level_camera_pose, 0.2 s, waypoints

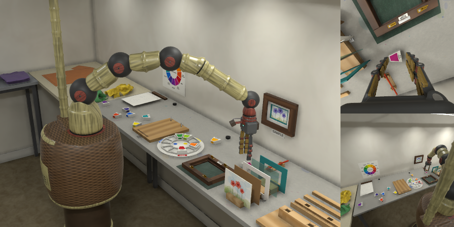R 368 947 1772, 0 100 0, -20 0 98, 56. Base. Camera 1846, 0 38 92, 100 0 0
R592737693500600500480500598056 B500500500

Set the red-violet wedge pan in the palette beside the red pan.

R594740691500600500466500594056
